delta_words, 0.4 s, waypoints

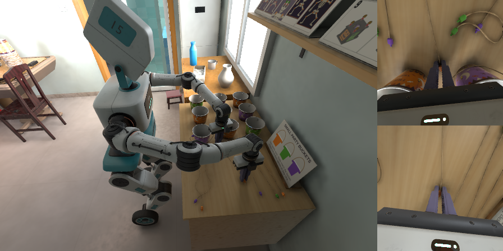R 253 786 461, 2 100 -5, 97 0 24, 10. L 156 787 713, -2 100 5, -94 0 -33, 10. Base. Camera 799, -2 67 75, 100 4 0

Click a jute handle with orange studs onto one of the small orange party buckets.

R left 13 up 113 away 30 tipaway 2 ccw 3 tipleft 1 close 10 L right 9 up 114 near 16 tipnear 2 ccw 3 tipright 1 close 10 B500500500
